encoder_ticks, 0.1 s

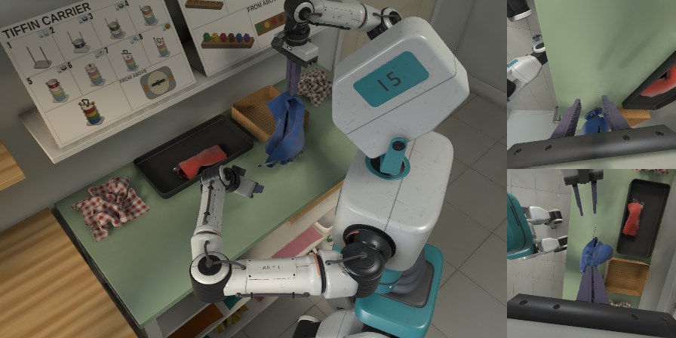R joints 137 46 -103 93 -56 109 -17, 403 -247 1126, -1 0 -100, 91 -40 -1, 2. L joints 88 32 -94 98 114 -52 -39, 440 -47 880, -9 -65 -75, 99 -10 -3, 51. Torso joints 287. Base. Camera 51 764 1942, 29 -61 -74, -90 -43 0
3609,2570,872,3110,1416,3288,1859,2,3054,2407,974,3159,3346,1462,1604,51,287,0,0,2048

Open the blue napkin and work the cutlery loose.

3609,2570,872,3110,1417,3289,1859,0,3054,2407,974,3159,3346,1462,1604,51,287,0,0,2048
